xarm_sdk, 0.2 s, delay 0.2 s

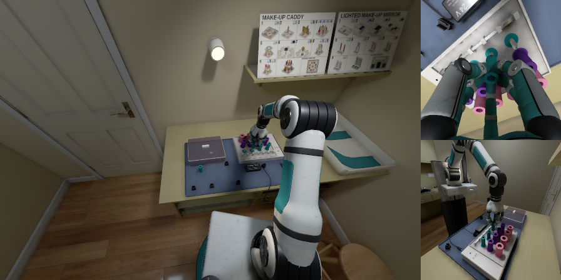R 661 -3 147, -1 -1 -100, 96 28 -1, 17, tips 0 -17 146, 16 -5 147, 10 14 146, -9 13 147, -15 -5 147. Base. Camera 20 199 868, 64 10 -76, 16 -99 0
arm.set_servo_cartesian([660.8, -2.6, 146.8, -179.3, 0.4, 106.1])
arm.set_gripper_position(93)
arm.move_thumb(0.0, -16.6, 146.2)
arm.move_index(16.4, -4.9, 147.3)
arm.move_middle(10.0, 14.0, 146.1)
arm.move_ring(-9.4, 13.2, 146.8)
arm.move_little(-15.1, -4.9, 147.4)
base.move(0.0, 0.0, 0.0)

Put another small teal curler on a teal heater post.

arm.set_servo_cartesian([661.3, -2.3, 116.1, -179.4, 0.4, 106.2])
arm.set_gripper_position(15)
arm.move_thumb(0.0, -4.3, 139.4)
arm.move_index(-4.6, 0.1, 135.3)
arm.move_middle(-0.4, -0.4, 136.1)
arm.move_ring(2.1, -3.3, 135.1)
arm.move_little(5.9, 0.1, 134.4)
